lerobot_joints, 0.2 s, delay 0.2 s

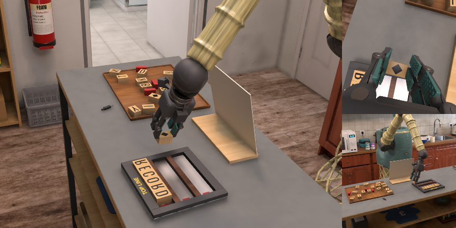R joints 141 -5 0 105 -34 -42 -50, 744 -290 96, 2 -44 -90, -98 17 -11, 41. Torso joints 586. Base. Camera 1303 589 752, -47 -72 -51, -85 53 4
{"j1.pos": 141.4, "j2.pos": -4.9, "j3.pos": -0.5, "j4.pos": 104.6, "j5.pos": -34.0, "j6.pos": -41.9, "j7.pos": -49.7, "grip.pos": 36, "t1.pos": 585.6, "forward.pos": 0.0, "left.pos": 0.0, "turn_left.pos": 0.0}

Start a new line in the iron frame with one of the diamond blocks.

{"j1.pos": 138.6, "j2.pos": -7.0, "j3.pos": 1.8, "j4.pos": 100.2, "j5.pos": -33.9, "j6.pos": -42.3, "j7.pos": -49.8, "grip.pos": 28, "t1.pos": 585.7, "forward.pos": -0.1, "left.pos": 0.0, "turn_left.pos": 0.0}
